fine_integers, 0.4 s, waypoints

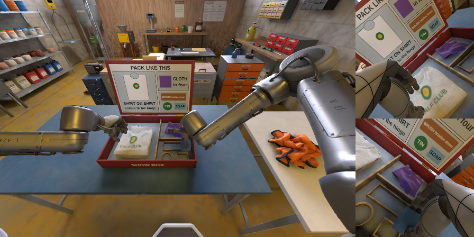R 534 -40 125, -14 -1 -99, 99 2 -14, 30, tips 13 18 134, 25 64 136, 7 65 136, -11 66 131. L 519 281 193, 0 0 -100, -98 18 0, 35, tips 14 -25 134, 24 -76 135, 6 -77 136, -12 -77 131. Base. Head 0 42. Camera 139 2 650, 74 0 -67, 0 -100 0
53359,-3978,12511,-21324,-21698,1557,3001,1323,1812,13426,2507,6392,13605,658,6474,13618,-1072,6640,13062,51903,28147,19294,-20138,24066,45,3542,1432,-2480,13428,2448,-7606,13499,636,-7677,13557,-1155,-7743,13127,0,0,0,-15,7329

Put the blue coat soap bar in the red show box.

50985,-2248,9931,-21355,-21636,1586,1533,1323,3613,13126,2400,5483,13248,665,5895,13270,-1149,6572,13060,51908,28073,19366,-20205,24016,55,3636,1410,-2440,13379,2445,-7661,13492,641,-7685,13587,-1153,-7748,13124,1,9,1,-25,7332
